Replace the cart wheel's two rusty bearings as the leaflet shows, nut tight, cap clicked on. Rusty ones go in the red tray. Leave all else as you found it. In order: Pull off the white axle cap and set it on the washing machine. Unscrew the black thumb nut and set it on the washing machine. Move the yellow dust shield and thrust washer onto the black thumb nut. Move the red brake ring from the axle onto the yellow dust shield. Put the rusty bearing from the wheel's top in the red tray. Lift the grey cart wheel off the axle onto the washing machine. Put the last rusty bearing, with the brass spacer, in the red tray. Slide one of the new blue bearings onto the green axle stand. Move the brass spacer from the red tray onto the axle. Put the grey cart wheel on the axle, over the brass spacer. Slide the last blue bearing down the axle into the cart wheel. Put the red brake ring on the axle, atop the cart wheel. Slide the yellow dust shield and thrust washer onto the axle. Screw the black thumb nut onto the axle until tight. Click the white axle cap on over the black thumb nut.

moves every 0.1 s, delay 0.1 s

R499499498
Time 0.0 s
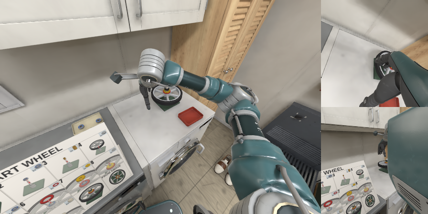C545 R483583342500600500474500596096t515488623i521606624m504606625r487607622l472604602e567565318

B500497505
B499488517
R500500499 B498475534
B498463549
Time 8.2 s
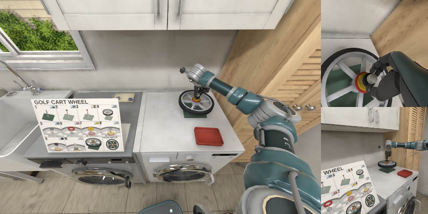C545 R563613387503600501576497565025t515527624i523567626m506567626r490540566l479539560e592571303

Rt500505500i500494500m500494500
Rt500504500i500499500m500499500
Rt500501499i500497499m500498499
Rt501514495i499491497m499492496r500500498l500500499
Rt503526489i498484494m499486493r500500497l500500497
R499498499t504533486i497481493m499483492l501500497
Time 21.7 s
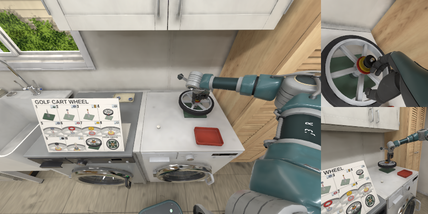C545 R560616377503600502576497565036t515519624i523568625m506571624r490540566l479539560e594545302

R506500525i501511501m500503501
R491500526i502510501
R480498522i502506500m500501500
R476497516
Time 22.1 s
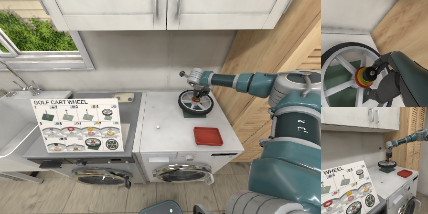C545 R561616385502600501576498565043t515519624i523579626m506575625r490540566l479539560e591545304

R474497504i500497500
R474498492i500496500m501495499e489496507
R480499479m500491499
R490499471i500498500m499486498
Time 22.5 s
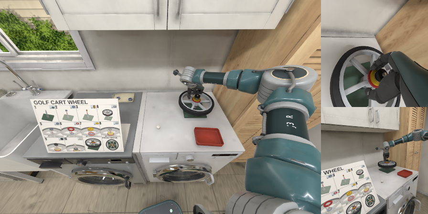C545 R552616386503600502576497565048t515519624i524577625m508586626r490540566l479539560e585545308

R506500469m497485497
R517500474m498492498
R524501484m498499500
R525501495m499503501
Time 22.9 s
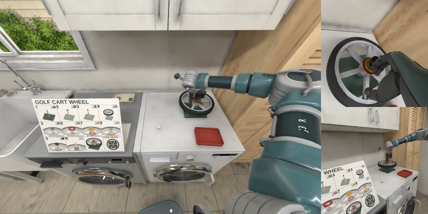C545 R555616377503600502576497565038t515518624i524573625m506570624r490540566l479539560e591544304

R524501507m500505501
R519500517i500508501
R506500525i501512501
R494499526i502512501
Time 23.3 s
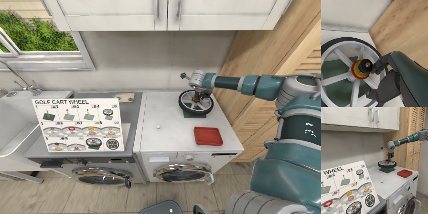C545 R563616381503600501576497565039t515519624i522571625m506575625r490540566l479539560e595546302

R492496520
R499494512
R505495504i500497500
Ri499496500
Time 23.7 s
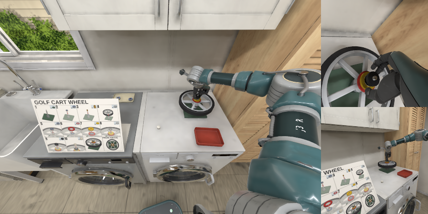C545 R563615387503600501576497565044t515519624i524580625m506575625r490540566l479539560e590545304

hold
Ri500498500
hold
hold
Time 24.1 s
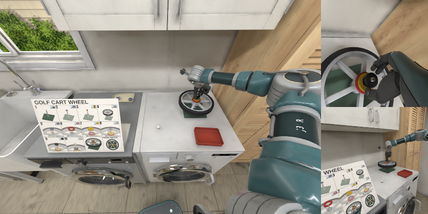C545 R563615387502600501576497565042t515519624i524576625m506575625r490540566l479539560e590545304

R498500498t500504500i500495500m500496500
hold
R498500499500499500500t500504500i500495500m500496500
Rt500503500i500495500m500496500
Rt500503500i500495500m500496500
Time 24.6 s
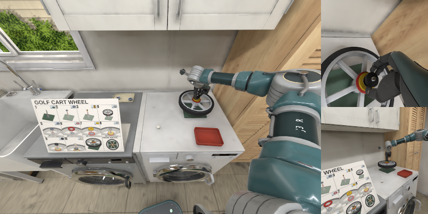C545 R563615387502600501576497565034t515522624i524571625m506571625r490540566l479539560e590545305

R499499498500498500500t500504500i500495500m500496500
R499499498500492500500t500502500i500498500m500499500
R499499498500484500500t500507499i499496499m500498499r500501498l500500498
R499499498500473500500t501512497i499493498m500495498r500500497l501500497e518500484
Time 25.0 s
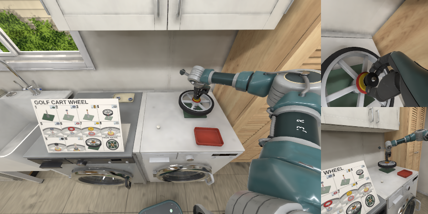C545 R563615387502600501573497569030t515523624i524568626m506569625r490540566l479539560e591545304

R499499498500467500500t501513497m500494498r500500497
R499496498501476500500t501514497i499491498m500493498r500500497l501501497
R499494499r500500497
R499494499500498500500t499513497r500500497l500500498
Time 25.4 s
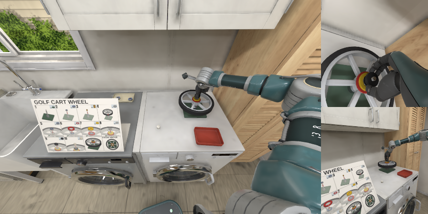C545 R563615387502600502543497590028t516525624i524568626m506568625r490540563l479539556e598546298

Rr500500497l500500498
hold
Rr500501497l500501498
Rt500511497i499493498m500495498r500501498
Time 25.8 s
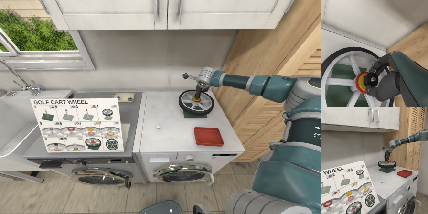C545 R563614387502600502541498591028t516525624i524567626m506568625r490540559l479540554e598545296

R499498498t500504499i500498499m500498499r500500501l501500500
R499500498501501500500t500499500i500501500m500501500l500499501
Rt500499500m500502500
R499501499500502500500t500498500i500502500m500502500
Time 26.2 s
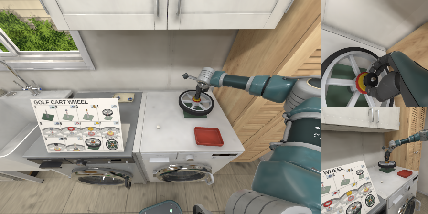C545 R563614387502600502542497591030t515524624i524568626m506569625r491540559l479540553e598546297

R499501499500508500500t500498500i500502500m500502500
R499501499500516500500t500495500i500507500m500505500r500500501l500500501
R499500499500527500500r500500503l501499502
R499500499500533500500t500497500i500504500r500500504l501499503
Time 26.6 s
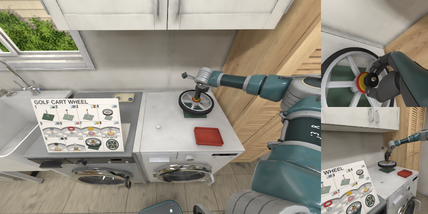C545 R562615388502600503552497586036t515521624i524572626m506572625r491540560l478539554e596545299

R499499498500524499500r500500504
R499499498500510499500r499500503l500500502
R500499498500502500500i499499499l500500502
R500499498r500500502
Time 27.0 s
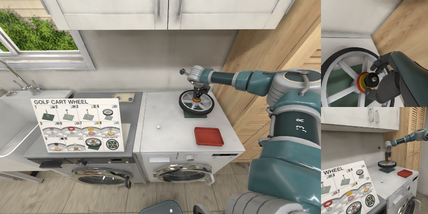C545 R563615387503600502576497565042t515518624i524576626m506575625r490540564l479538557e590545304

R499500498l500500501
R495502495l500501501
R490503493
R484502499
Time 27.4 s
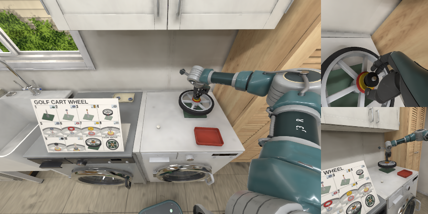C545 R562615387502600502576497565042t515518624i523575625m506575625r490540566l479539559e590545305

R479501507l500500501
R474500503e481496513
R473500493m501493499e488497508
R480499480m500490498e499496500
